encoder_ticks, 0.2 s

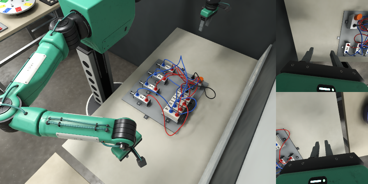R joints 90 69 -93 100 89 -86 38, 566 -439 214, 1 1 -100, -12 -99 -1, 20. L joints 80 77 -72 117 91 -98 31, 476 418 272, 0 0 -100, -16 -99 0, 60. Torso joints 736. Base. Camera 731 -589 956, -35 45 -82, 80 60 -1
3066,2831,994,3185,3065,1072,2484,20,2954,2926,1223,3381,3084,938,2397,60,736,0,0,2048

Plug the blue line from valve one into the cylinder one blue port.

3066,2831,994,3185,3065,1072,2484,20,2955,2924,1224,3381,3085,936,2399,60,736,0,0,2048
